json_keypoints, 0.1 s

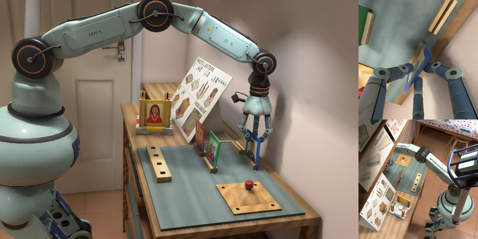R 647 -161 110, 6 0 -100, 100 0 6, 23, tips 0 -19 146, 17 10 146, -17 10 146. Base. Camera 127 -1054 533, 26 90 -35, 97 -25 6
{"arm": {"points": [639.6, -161.3, 230.1, 625.4, -160.8, 109.0, 668.0, -161.0, 111.5], "thumb": [0.0, -19.0, 146.2], "index": [16.7, 9.8, 146.0], "middle": [-16.9, 9.7, 145.8]}, "base": [0.0, 0.0, 0.000]}

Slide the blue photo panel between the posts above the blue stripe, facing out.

{"arm": {"points": [640.3, -160.8, 226.6, 629.8, -160.4, 105.7, 665.6, -160.5, 108.0], "thumb": [0.0, -14.7, 144.7], "index": [10.8, 6.3, 144.0], "middle": [-12.0, 6.8, 143.8]}}
